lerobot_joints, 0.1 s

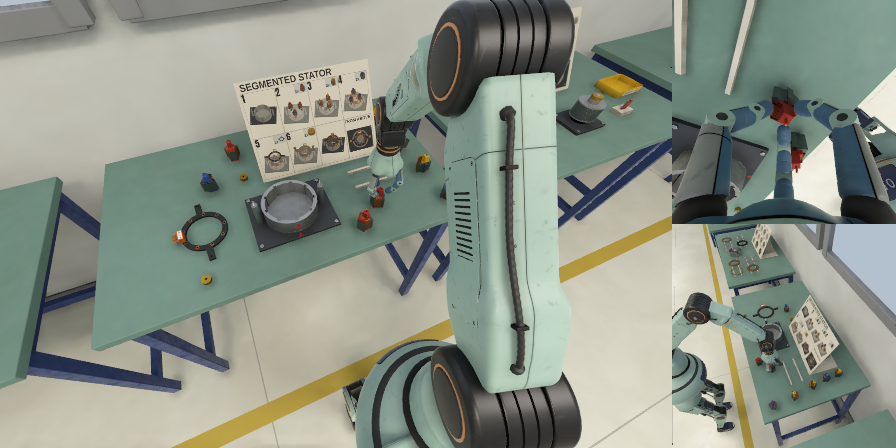R joints 13 38 96 1 41 166, 516 -118 73, 0 -1 -100, -100 -1 0, 29, tips 0 -23 147, 19 11 147, -19 11 147. Torso joints 317. Base. Camera 36 187 698, 53 -18 -83, -32 -95 0
{"j1.pos": 12.5, "j2.pos": 37.8, "j3.pos": 96.3, "j4.pos": 0.9, "j5.pos": 41.4, "j6.pos": 166.3, "grip.pos": 20, "thumb_x.pos": 0.0, "thumb_y.pos": -22.9, "thumb_z.pos": 146.7, "index_x.pos": 19.4, "index_y.pos": 11.0, "index_z.pos": 146.9, "middle_x.pos": -19.3, "middle_y.pos": 11.0, "middle_z.pos": 146.9, "t1.pos": 317.2, "forward.pos": 0.0, "left.pos": 0.0, "turn_left.pos": 0.0}

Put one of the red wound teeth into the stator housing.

{"j1.pos": 12.6, "j2.pos": 37.7, "j3.pos": 96.4, "j4.pos": 0.9, "j5.pos": 41.3, "j6.pos": 166.3, "grip.pos": 19, "thumb_x.pos": 0.0, "thumb_y.pos": -20.3, "thumb_z.pos": 146.7, "index_x.pos": 17.1, "index_y.pos": 9.5, "index_z.pos": 147.0, "middle_x.pos": -17.0, "middle_y.pos": 9.5, "middle_z.pos": 147.0, "t1.pos": 317.2, "forward.pos": 0.0, "left.pos": 0.0, "turn_left.pos": 0.0}
